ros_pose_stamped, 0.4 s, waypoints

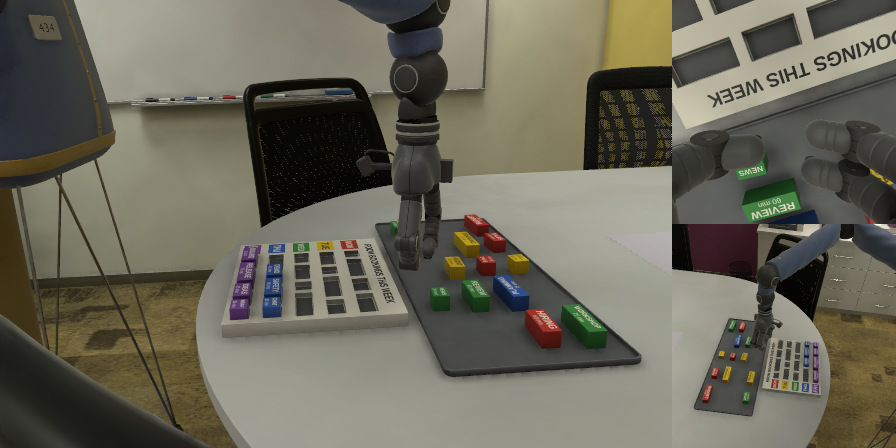R 777 -291 60, 0 2 -100, 28 96 1, 27, tips 0 -25 158, 15 24 160, -15 24 160. Base. Camera 691 -1073 359, -4 96 -29, 100 3 -3
pose: {position: {x: 0.7769, y: -0.2915, z: 0.0600}, orientation: {x: -0.140, y: -0.990, z: -0.007, w: 0.003}}
gripper: {position: 0.0265}
thumb: {thumb_x: 0.0000, thumb_y: -0.0251, thumb_z: 0.1584}
index: {index_x: 0.0152, index_y: 0.0240, index_z: 0.1599}
middle: {middle_x: -0.0152, middle_y: 0.0238, middle_z: 0.1604}
base: {forward: 0.0000, left: 0.0000, turn_left: 0.000}

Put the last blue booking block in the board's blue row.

pose: {position: {x: 0.8456, y: -0.3022, z: 0.0596}, orientation: {x: -0.434, y: -0.901, z: -0.003, w: 0.000}}
gripper: {position: 0.0270}
thumb: {thumb_x: 0.0000, thumb_y: -0.0257, thumb_z: 0.1585}
index: {index_x: 0.0152, index_y: 0.0241, index_z: 0.1599}
middle: {middle_x: -0.0152, middle_y: 0.0240, middle_z: 0.1603}
